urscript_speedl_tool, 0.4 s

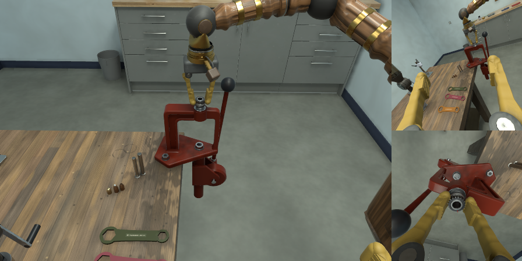R 14 412 647, 0 100 0, -100 0 -9, 25. L 126 255 104, -37 7 93, 92 19 35, 100. Camera 620, 0 63 77, 100 0 0

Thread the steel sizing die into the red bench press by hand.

speedl(in_tool([0.000, -0.001, 0.001, 0.00, 0.00, 1.96]), a=5) # right
rq_move(255) # right
speedl(in_tool([0.000, 0.000, 0.000, 0.00, 0.00, 0.00]), a=5) # left
rq_move(0) # left
